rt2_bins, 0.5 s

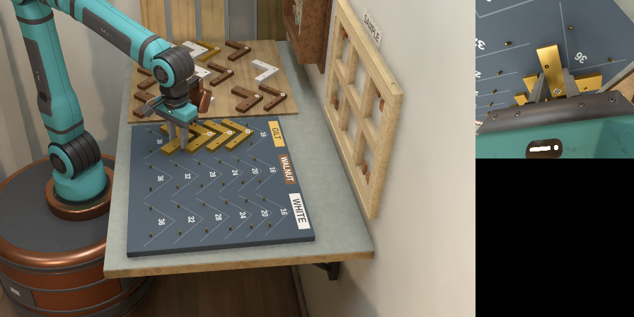R 378 -376 33, 0 0 -100, -63 78 0, 31. Camera 254 -1600 946, 18 76 -62, 97 -23 0

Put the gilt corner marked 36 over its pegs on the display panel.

0 128 128 139 128 128 128 149
